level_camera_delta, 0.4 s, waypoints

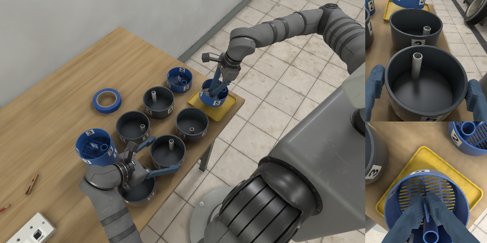R 142 776 611, -26 97 -5, -15 2 99, 1. L -46 784 342, 66 50 56, 64 0 -77, 120. Camera 845, 2 86 52, 100 -3 0

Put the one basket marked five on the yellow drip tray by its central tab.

R500505501501501498499 L500501500500500500496
